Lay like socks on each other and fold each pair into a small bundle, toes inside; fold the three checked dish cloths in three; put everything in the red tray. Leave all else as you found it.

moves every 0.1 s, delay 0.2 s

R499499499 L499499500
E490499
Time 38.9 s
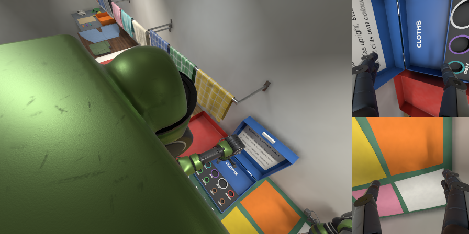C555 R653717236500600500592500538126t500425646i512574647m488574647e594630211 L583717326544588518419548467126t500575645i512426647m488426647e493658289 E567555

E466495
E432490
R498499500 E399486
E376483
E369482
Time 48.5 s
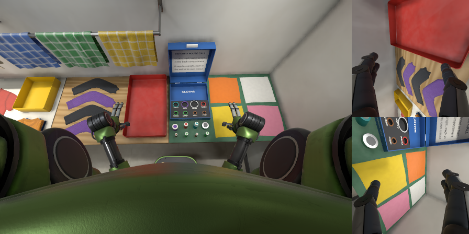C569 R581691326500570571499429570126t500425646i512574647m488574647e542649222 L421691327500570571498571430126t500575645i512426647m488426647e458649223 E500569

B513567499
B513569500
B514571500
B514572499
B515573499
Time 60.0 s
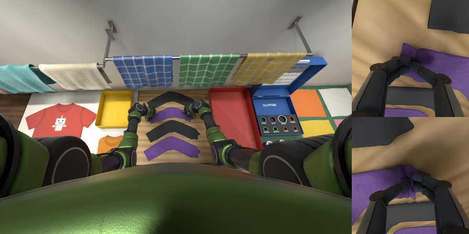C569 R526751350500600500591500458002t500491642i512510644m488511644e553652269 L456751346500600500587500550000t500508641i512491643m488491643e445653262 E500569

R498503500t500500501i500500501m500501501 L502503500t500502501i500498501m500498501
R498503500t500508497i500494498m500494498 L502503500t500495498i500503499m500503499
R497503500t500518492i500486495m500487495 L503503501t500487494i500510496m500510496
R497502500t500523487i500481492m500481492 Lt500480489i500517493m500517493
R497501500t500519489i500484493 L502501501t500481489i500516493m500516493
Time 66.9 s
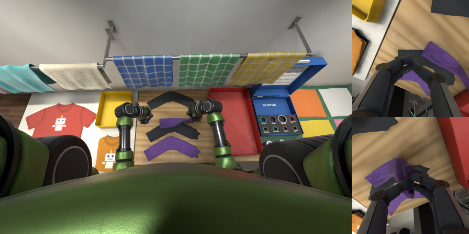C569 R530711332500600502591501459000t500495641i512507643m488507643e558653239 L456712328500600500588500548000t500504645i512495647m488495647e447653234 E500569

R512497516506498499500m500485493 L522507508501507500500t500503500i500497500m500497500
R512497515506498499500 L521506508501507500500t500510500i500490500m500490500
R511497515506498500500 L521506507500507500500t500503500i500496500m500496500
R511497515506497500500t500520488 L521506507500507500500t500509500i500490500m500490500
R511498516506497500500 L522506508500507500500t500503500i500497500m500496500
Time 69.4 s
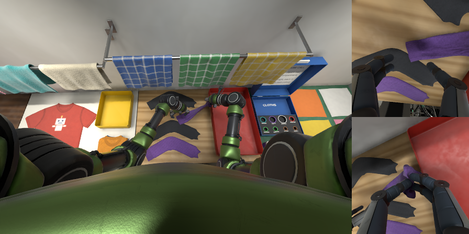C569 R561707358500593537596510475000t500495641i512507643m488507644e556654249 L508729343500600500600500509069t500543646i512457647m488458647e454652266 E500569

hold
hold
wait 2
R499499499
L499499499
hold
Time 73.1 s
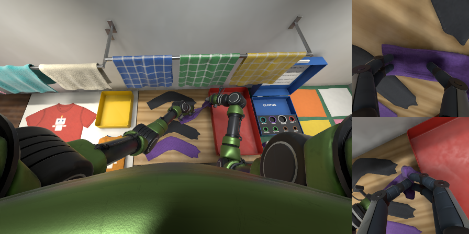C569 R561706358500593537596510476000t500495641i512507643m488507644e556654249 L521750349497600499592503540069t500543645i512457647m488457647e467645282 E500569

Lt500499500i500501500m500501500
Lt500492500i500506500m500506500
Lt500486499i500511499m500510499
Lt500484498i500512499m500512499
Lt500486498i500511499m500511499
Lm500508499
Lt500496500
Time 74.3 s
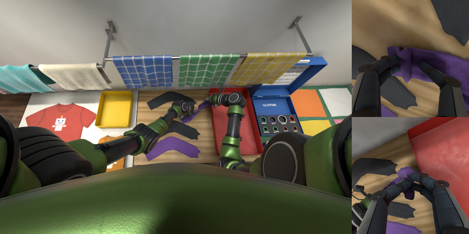C569 R561706358500593537596510476000t500495641i512507643m488507644e556654249 L521750348497600499592503540039t500527644i512471646m488471646e467645282 E500569

Lt500509501
Lt500508501
Lt500501501i500501500m500501500
Lt500492500i500505500m500505500
L499502498t500485498i500510499m500510499
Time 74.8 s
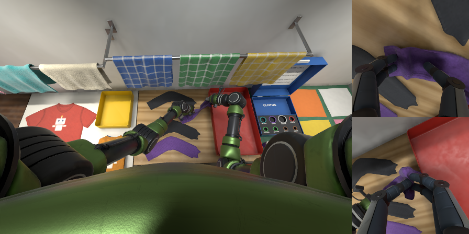C569 R561706358500593537596510476000t500495641i512507643m488507644e556654249 L521750349497600499592503540055t500537645i512464647m488465646e467645282 E500569

Lt500481496i500513498m500513498
Lt500483496i500513498m500512498
Lt500491499
Lt500498501i500504500m500504500
L499501499t500501502m500501501
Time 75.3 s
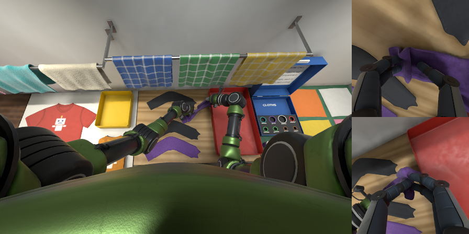C569 R561707358500593537596510476000t500495641i512507643m488507644e556654249 L521750348497600498592503540026t500520642i512476645m488477645e467645282 E500569

Lt500502502i500499501
L499502499t500503502m500499501
Li500499501
hold
Lt500504502m500499501
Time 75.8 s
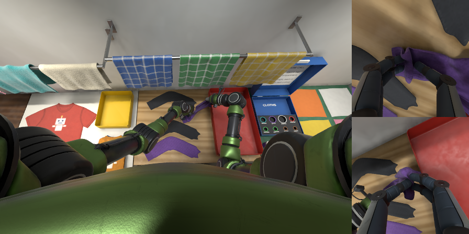C569 R561706358500593537596510476000t500495641i512507643m488507644e556654249 L521750349497600498592503540021t500517643i512479645m488480645e468645283 E500569

Lt500507502i500497501m500497501
L499502498t500510502i500494501m500494501
Lt500512502i500492501m500492501
L499502498t500512502i500492501m500492501
Lt500511502i500494500m500494500
L498502498t500510502i500495500m500495500
Lt500509502
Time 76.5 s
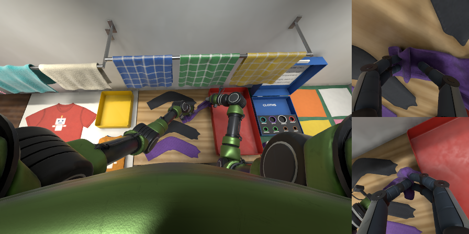C569 R561706358500593537596510476000t500495641i512507643m488507644e556654249 L521750349497600499592503540036t500525644i512472647m488472647e468645283 E500569

L498502498t500503501i500500499m500499500
L499502498t500493499i500507499m500507499
Lt500486497i500512498m500512498
L499501498t500482495i500514497m500514497
L498501498t500485495i500512497m500512497
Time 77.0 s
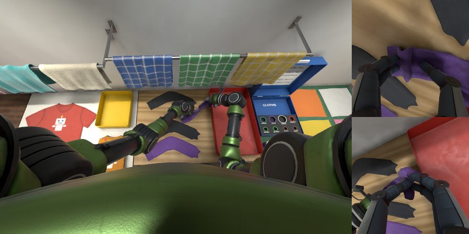C569 R561706358500593537596510476000t500495641i512507643m488507644e556654249 L521750349497600499592503540038t500527645i512472646m488472646e467645282 E500569

L499501498t500491498i500508499m500508499
L499501498t500499501i500503500m500503500
L500501499t500503503i500499502m500500502
L499501499t500504503m500498502
L499502499t500504503i500498502
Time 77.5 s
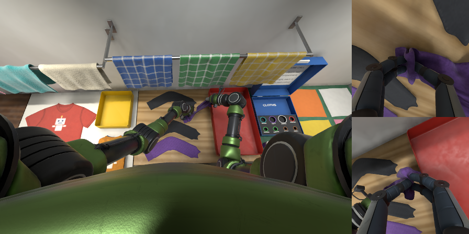C569 R561706358500593537596510476000t500495641i512507643m488507644e556654249 L521750348497600498592504540009t500511641i512486644m488485644e468645282 E500569

Lt500504502m500498501
Lt500504502i500498501
Li500498501m500498501
Lt500506502i500496501m500497501
L498502498t500509503i500494502m500495502
Lt500510503i500494502m500494502
L498502498t500510503i500494502m500494502
Lt500510502i500495501m500494501
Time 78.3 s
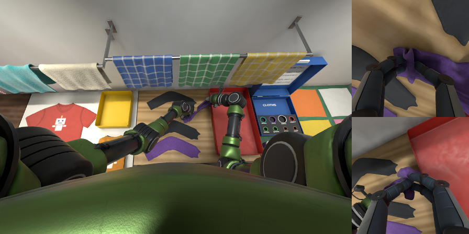C569 R561706358500593537596510476000t500495641i512507643m488507644e556654249 L521750349497600499592504540016t500515643i512482646m488483646e468645283 E500569

L499502498t500509502i500495501m500494501
Lt500509502
L499502498t500503501i500501500m500501500
Lt500494498i500507498m500507498
Lt500487496i500512497m500512497
Lt500484495i500513496m500513496
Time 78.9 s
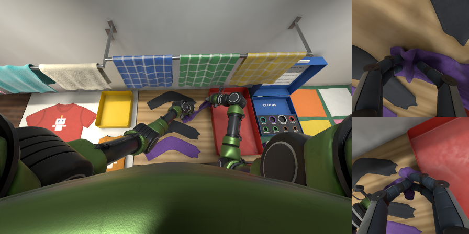C569 R561706358500593537596510476000t500495641i512507643m488507644e556654249 L521750349497600499592503540028t500522645i512477647m488477647e468645283 E500569

Lt500488496i500510497m500510497
Lt500492498i500507498m500507498
L499500499t500497500i500504500m500504500
L499501499t500500502i500501501m500501501
L499502499t500502502i500499501m500500501
Lt500503502i500498501m500499501
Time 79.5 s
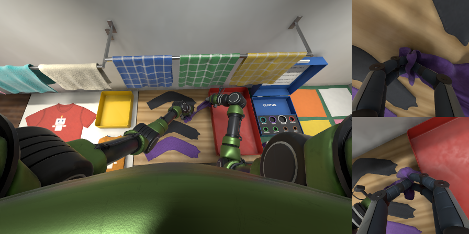C569 R561706358500593537596510476000t500495641i512507643m488507644e556654249 L521750348497600498592504540001t500508641i512491644m488490644e468645283 E500569

Lt500504502m500499501
Lt500504502i500498501m500498501
L498502498t500504502
Lt500505503i500497502m500497502
Li500496502
Lt500498500i500502500m500502500
L498502498t500492496i500508497m500508497
Lt500490496i500509497m500509497
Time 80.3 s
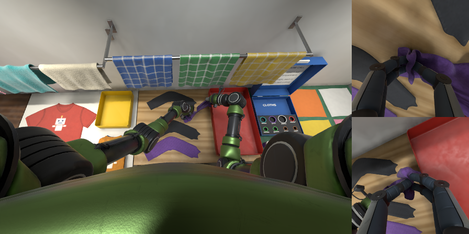C569 R561706358500593537596510476000t500495641i512507643m488507644e556654249 L521750349497600499592504540005t500510643i512488645m488488645e468645283 E500569

Lt500490496i500509497m500509497
Lt500490496
Lm500509497
Li500509497
L499502498t500489496
Lt500489495
hold
Lt500489495m500510496
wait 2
R498500498499500500500 L495492498
R496500496497501500500 L491481497501499499500
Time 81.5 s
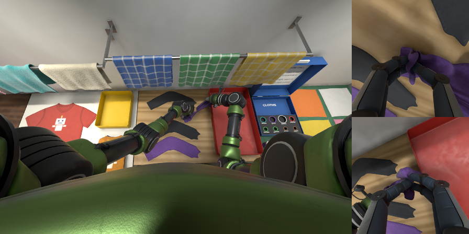C569 R561706358500593537596510476000t500495641i512507643m488507644e556654249 L521750349497600498592504540000t500507643i512492645m488491645e468645283 E500569

R495501495496502500500 L488472497501499498500i500509496
R494500494496502500500 L488468497
R495501493496502501500 L488467497501500498500i500509496
R494501493496502501500 L488467497
R493502491496502501500 L485470495
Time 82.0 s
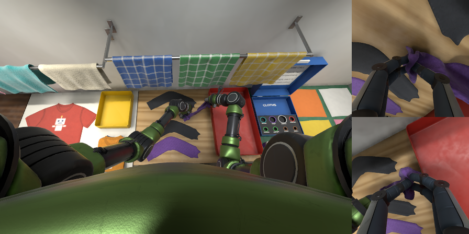C569 R559707356500594533596509473000t500495641i512507643m488507644e556654249 L518741348498600499591502541000t500507643i512492645m488492645e462649275 E500569

R490503489495502500500 L481474493500499499500
R489504486495503500500 L478476491
R488503485494503500500 L476477491500499500500
R487503485494503501500 L476476491500499500500
R487503485494503501500 L477477490
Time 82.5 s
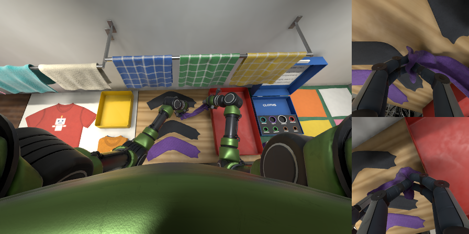C569 R556709352501596526595508469000t500495641i512507643m488507644e556654247 L510729345500600500591500541000t500507643i512492645m488492645e455652265 E500569

R488504485494503501500 L477477490500498500500
R489504485495503501500 L477477491
R489504486495502501500 L477477491
R488503485495502501500 L477478490500499501500
R484503483494502500500 L476485487
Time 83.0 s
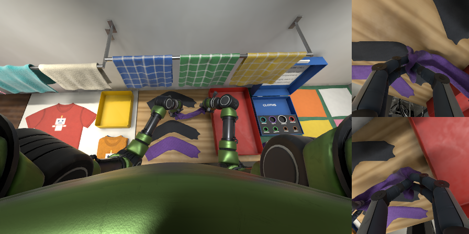C569 R551710346500598518593506464000t500495641i512507643m488507644e555654244 L500719342500600500590500543000t500507643i512492645m488492645e449654257 E500569

R480503480495502500500 L475492483500498501500
R477503479495502500500 L474498480500498500500
R477502478496502501500 L474499479500497500500
R477502478495502500500 L474499479
R477502478495502500500 L474500479500498500500
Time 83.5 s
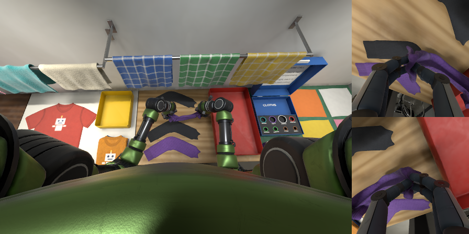C569 R543712338500599510592504461000t500495641i512507643m488507644e556654240 L490714336500600500589500545000t500507643i512492645m488492645e445654248 E500569

R477502478495502500500 L474500479500498500500
R477503478496502501500 L474500479499497500500
R477503478496501501500 L474500479
R478503477496501501500 L475500478500498500500
R483504477497501500500 L481503476
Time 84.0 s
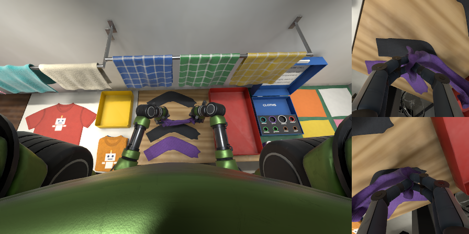C569 R533713329500600503591501458000t500495641i512507643m488507644e557653235 L479714327500600500587500549000t500507643i512492645m488492645e442653236 E500569

R489507475 L487507475500499501500
R494510474 L493510474
R495511474 L494510474
R495510474 L495510474
R495510474 L494510474
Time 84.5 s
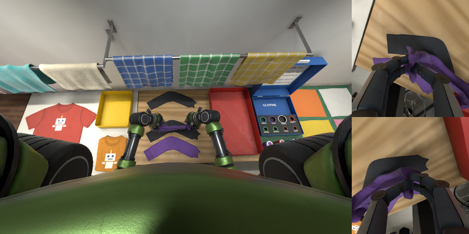C569 R527716319500600500590500457000t500495641i512507643m488507644e560652228 L472717317500600500587500550000t500507643i512492645m488492645e442651225 E500569

R495510474 L494511474
R496510476 L494510476
R497507483 L496507483
hold
L500501498
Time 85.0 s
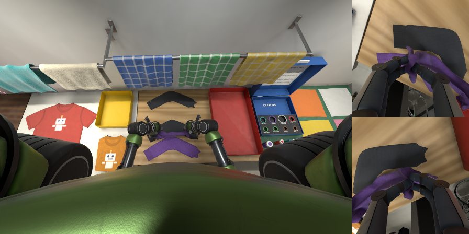C569 R525721308500600500591500457000t500495641i512507643m488507644e564649220 L469721307500600500587501550000t500507643i512492645m488492645e440648216 E500569

hold
hold
hold
hold
hold
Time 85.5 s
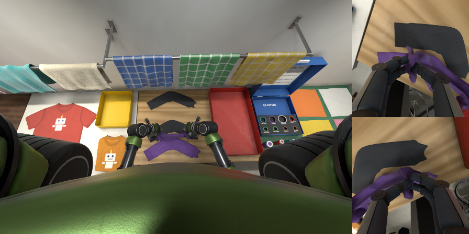C569 R525721307500600500590500457000t500495641i512507643m488507644e565649219 L469722306499600500587501550000t500507643i512492645m488492645e440647214 E500569

hold
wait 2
R500501499 L500500499
R500506497 L500505497
R500512495 L501510495
R500516493 L501515494
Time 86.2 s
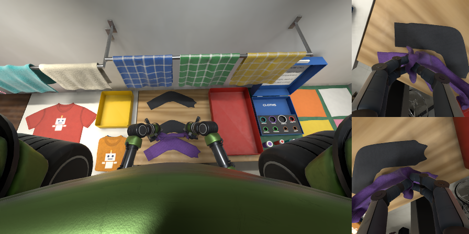C569 R525721307500600500590500457000t500495641i512507643m488507644e565649219 L469722306499600500587501550000t500507643i512492645m488492645e440647214 E500569

R500518492 L502516493
R500517490 L501515491
R500516488 L501515488
R500514486 L500514486
R500514485 L500514485
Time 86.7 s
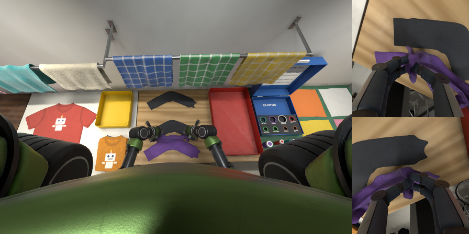C569 R525728304500600500590500457000t500495641i512507643m488507644e566648218 L470728303499600500587501550000t500507643i512492645m488492645e439647214 E500569

R500514485 L500514485
R500514485 L500514485
R500514486 L500514485
R500514487 L500514486
R500514487 L500514487
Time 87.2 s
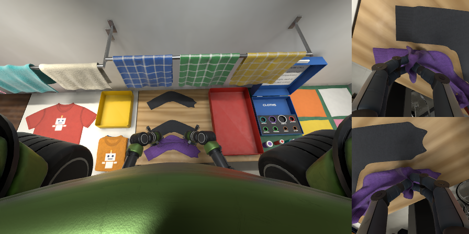C569 R525735298500600500591500457000t500495641i512507643m488507644e569647216 L470734297499600500587501550000t500507643i512492645m488492645e437645211 E500569

R500514486 L500514487
R501514486 L500514487
R501513487 L500514487
R500509491 L500510491
hold
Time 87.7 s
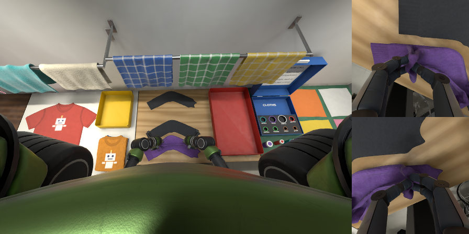C569 R525741292500600500590500457000t500495641i512507643m488507644e571646214 L470741291499600500587501550000t500507643i512492645m488492645e435644209 E500569

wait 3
R500500500
R500500501
R501501501
L501500501
hold
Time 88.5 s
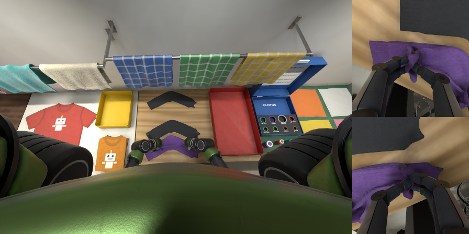C569 R525742290500600500590500457000t500495641i512507643m488507644e572646214 L469743289499600500587501550000t500507643i512492645m488492645e434644209 E500569

hold
hold
R498503498 L501503498
R497506496 L501507496
R496509494 L502510495
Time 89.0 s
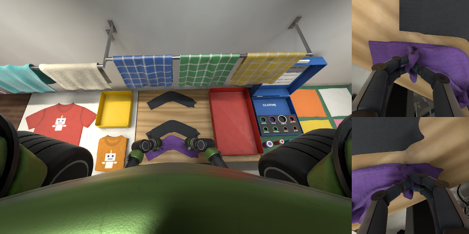C569 R525743291500600500590500457000t500495641i512507643m488507644e572646214 L470743290499600500587501550000t500507643i512492645m488492645e434644209 E500569

R496510494 L502510494
R500510494 L500510495
R503509496 L497509494
R504506497 L496507496
hold
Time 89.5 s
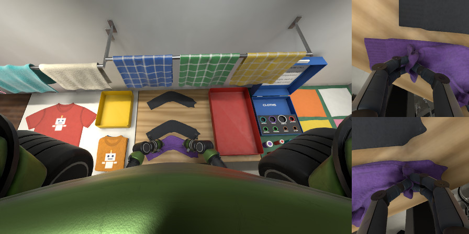C569 R524747288500600500591500457000t500495641i512507643m488507644e574646215 L470747287499600500587501550000t500507643i512492645m488492645e433644210 E500569

hold
L500500500
hold
R500500500t500518489i500485493m500486493
R501500499t500516491i500487494m500487494 L498500499t500493497i500506498m500506498
R502500499t500515492i500488495m500488495 L497500498t500503501i500498500m500498500
R503500499t500510495i500492497m500492497 L496500497t500509503i500493502m500493502
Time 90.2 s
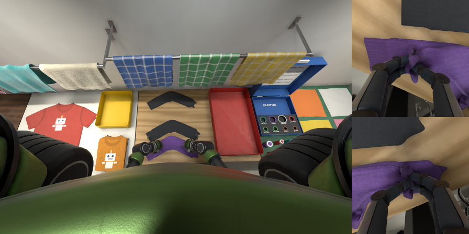C569 R525748288500600500590500457000t500495641i512507643m488507644e573646215 L469748287499600500587501550000t500507643i512492645m488492645e434644209 E500569

R503500499t500498501i500501501m500502501 L496500497t500510503i500492502m500492502
R503500499t500490504i500508503m500508503 L495500497t500512502i500490501m500490501
R503500498t500487504i500510503m500510503 L495500498t500505500i500495500m500495500
R504500498t500487503i500511502m500511502 L495500498t500507500i500493500m500493500
Rt500494501i500506501m500506501 L495500498t500503500i500496500m500496500
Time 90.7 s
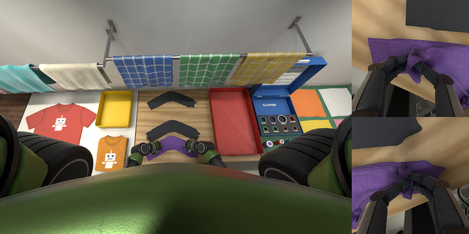C569 R526748287500600500590500457004t500489644i512510645m488511646e573646214 L468748286500600500587501550018t500518646i512483647m488483647e435644208 E500569

R503500499t500495500i500505500m500505500 L495500497t500507500i500492500m500492500
R503500499i500504500m500503500 L496500497t500504500i500496500m500496500
R504500498t500496500i500505500m500504500 L496500498t500508500i500492500m500492500
R504500498t500497500m500504500 L495500498t500504500i500496500m500497500
R504501498t500495500i500504500m500505500 L495500498t500508500i500492500m500492500
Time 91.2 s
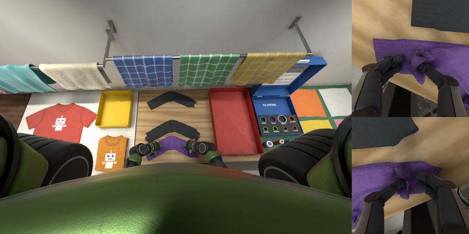C569 R527748287500600500590500457025t500478645i512520647m488520647e572645213 L466748284500600500587501550033t500526646i512475647m488475646e438643206 E500569

R503501499t500497500 L495500497t500503500i500497500m500496500
R503500499t500495500i500505500m500505500 L495500497t500508500i500492500m500491500
R503500499t500497500 L495500497t500503500i500496500m500496500
R503500499t500495500i500505500m500505500 L495500497t500509500i500491500m500491500
R503500498t500497500 L496500497t500503500i500496500m500497500
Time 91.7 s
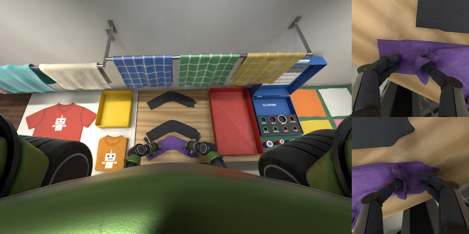C569 R529748286500600500590500457037t500472646i512526647m488526647e571645212 L463748283500600500587500550051t500535646i512467647m488466647e441643205 E500569

R503500498t500495500i500505500m500505500 L496500498t500509500i500491500m500491500
R503500499 L496499498
hold
R501500500 L498500499
hold
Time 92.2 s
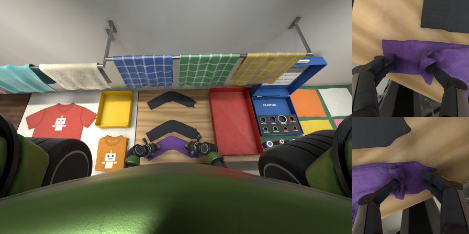C569 R530748285500600500590500457048t500467646i512532647m488532647e570645210 L462748282499600500587501550070t500544646i512457647m488457647e444642204 E500569

hold
hold
R503500499 L496500498
R505500498 L492500496
R507500496 L488500494
R508500496 L488500493
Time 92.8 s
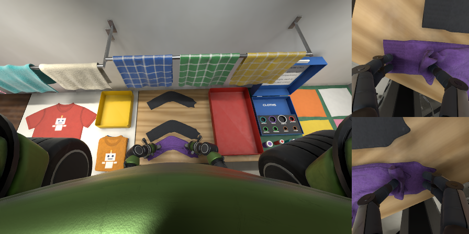C569 R531748285500600500591500457049t500466646i512533647m488533647e569644210 L461748282499600500587501550072t500545646i512456647m488456647e445642203 E500569

R508500496 L490500494
R508500497 L492500495
R505500498 L495500497500500500500
hold
hold
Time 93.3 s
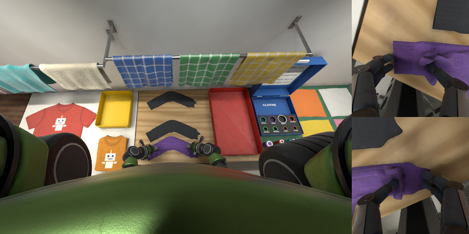C569 R534748284500600500590500457050t500466646i512533647m488533647e566644207 L456748280500600500587500550073t500546646i512456647m488456647e455641203 E500569

R500500500
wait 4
R500500501 L499500502 B499500500
R500500504 L499500504t500499500 B497500500
R500500507 L500500506 B494500500
R500500509 L500500508 B492500500
R500500510 L500500510 B489500500
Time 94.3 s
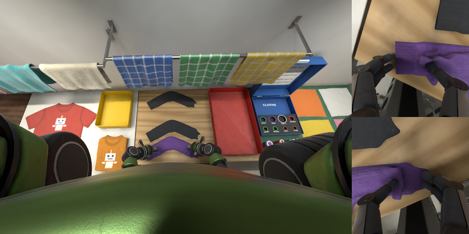C569 R534748284500600500590500457050t500466646i512533647m488533647e565644207 L456748280500600500587500550073t500546646i512456647m488456647e457641203 E500569

R500500512 L500500513 B487500500
R500499515 L500500516 B486500500
R500499517 L500500517 B485500500
R500500518 L500500518 B484500500
R500500519 L499500519 B484500500
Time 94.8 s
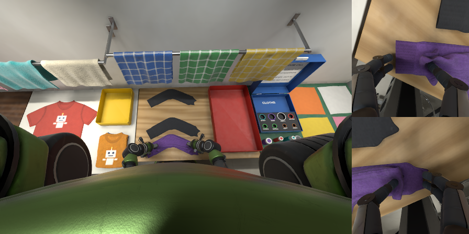C569 R535748289500600500590500457050t500466646i512533647m488533647e563645210 L456748285500600500587500550072t500545646i512456647m488456647e454643206 E500569

R500500518 L499500518 B485500500
R500500518 L500500518 B485500500
R500500518 L500500517 B485500500
R500500516 L500500516 B486500500
R500500514 L500499514 B488500500
